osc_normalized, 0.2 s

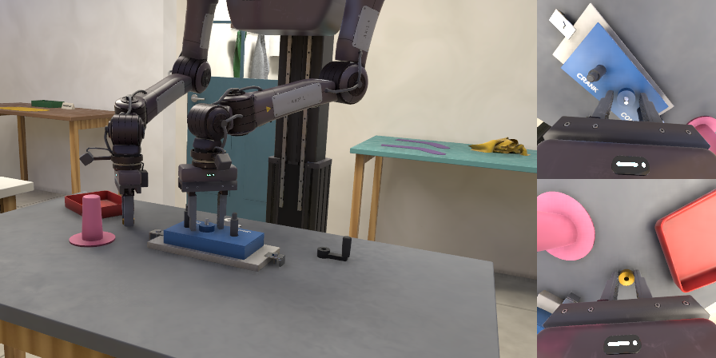R 385 -222 15, 0 0 -100, -66 -75 0, 26. L 419 19 56, 0 0 -100, 73 -69 0, 46. Base. Camera 1228 546 362, -88 -43 -21, -44 89 5

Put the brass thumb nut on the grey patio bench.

[0.000, 0.000, 0.000, 0.000, 0.000, 0.000, 0.34, 0.000, 0.000, 0.000, 0.000, 0.000, 0.000, 0.88, 0.000, 0.000, 0.000]
